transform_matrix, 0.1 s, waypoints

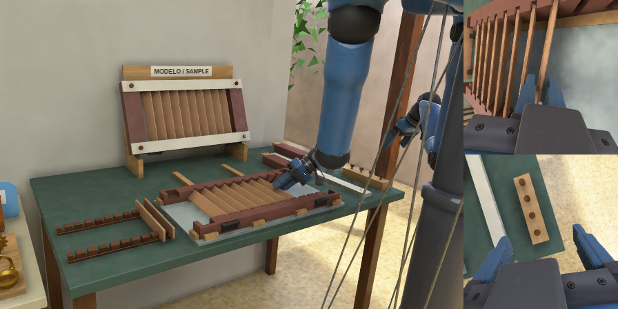R 420 -389 181, 52 0 -85, 0 -100 0, 94. L 476 108 35, 26 71 -66, 9 -70 -71, 19. Base. Camera -620 845 558, 86 -42 -30, -42 -90 5
right matrix: 0.854 0.003 0.520 0.420 0.002 -1.000 0.002 -0.389 0.520 0.000 -0.854 0.181; gripper: 0.094
left matrix: 0.961 0.095 0.261 0.476 -0.123 -0.696 0.707 0.108 0.248 -0.712 -0.657 0.035; gripper: 0.019
base: 0.000 0.000 0.000

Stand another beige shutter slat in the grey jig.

right matrix: 0.855 0.003 0.518 0.420 0.003 -1.000 0.001 -0.389 0.518 0.001 -0.855 0.181
left matrix: 0.962 0.099 0.253 0.478 -0.112 -0.702 0.703 0.096 0.248 -0.705 -0.665 0.059
